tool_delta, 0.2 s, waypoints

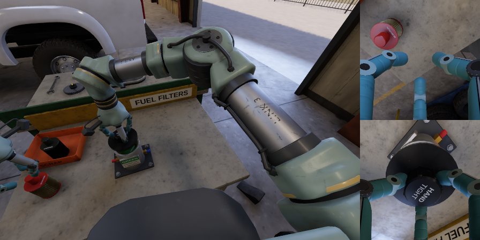R -212 418 326, 0 100 0, -56 0 83, 40, tips 0 -26 145, 27 16 146, -22 15 145. L -435 389 164, 0 100 1, 99 0 17, 39, tips 0 27 146, 24 -14 146, -24 -14 146. Base. Camera 611, 0 72 69, 100 0 0

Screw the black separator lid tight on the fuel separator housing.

R499501514500500500485t502522490i456478466m536491479 L501501500500500500501t500500500i500500500m500500500 B500500500
